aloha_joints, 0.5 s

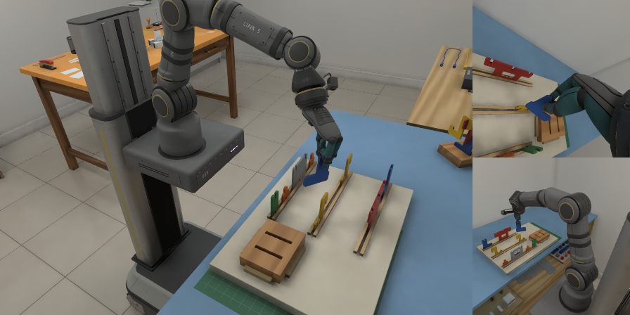R joints 7 12 4 97 -32 46 51, 535 -83 180, -4 -4 -100, 80 -61 -1, 0, tips 13 33 105, 14 46 106, 5 38 55. Torso joints 466. Base. Camera 707 -646 586, -47 68 -56, 84 54 -5
[0.122, 0.203, 0.074, 1.693, -0.564, 0.800, 0.886, 0.00, 0.013, 0.033, 0.105, 0.014, 0.046, 0.106, 0.005, 0.038, 0.055, 0.466, 0.000, 0.000, 0.000]

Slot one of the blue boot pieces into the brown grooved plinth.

[0.099, 0.336, -0.012, 1.568, -0.687, 1.014, 1.249, 0.00, 0.014, 0.041, 0.102, 0.015, 0.038, 0.103, 0.005, 0.038, 0.054, 0.465, 0.000, 0.000, 0.000]
